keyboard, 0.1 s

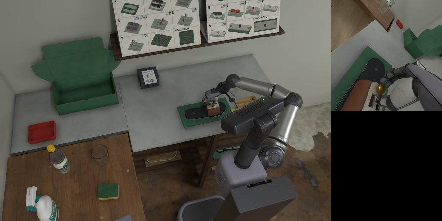R 267 1179 930, 2 100 0, -100 2 4, 21, tips 12 22 104, 20 56 105, 6 56 105, -8 34 55. Base. Camera 1274, 1 80 60, 100 -2 0

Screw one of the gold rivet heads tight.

> a1 q12
